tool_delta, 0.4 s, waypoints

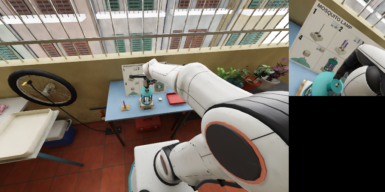R 19 528 546, 0 100 1, 0 -1 100, 14, tips 21 40 176, 22 90 178, 9 61 98, -14 57 87, -30 56 79. Base. Head -9 49. Camera 1615, 0 75 66, 100 0 0

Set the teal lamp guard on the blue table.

R500500482500500500486t502517496i502483495m500500494r500501494l500501496 B500500500 E500500
